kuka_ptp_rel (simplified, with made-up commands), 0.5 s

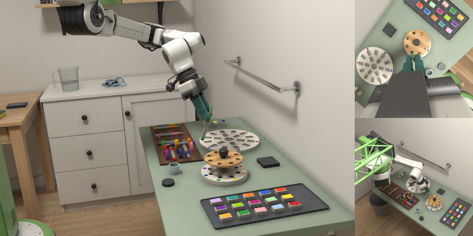R joints -53 76 101 132 -53 -71 -45, 687 -129 965, 36 -28 -89, -62 -78 0, 11. Torso joints 488. Base. Camera 402 -1222 1334, 16 93 -32, 98 -19 -5

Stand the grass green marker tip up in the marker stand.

PTP_REL {A1 1.27, A2 -9.65, A3 6.23, A4 -1.38, A5 19.94, A6 12.16, A7 2.11}
GRIP(0.0)
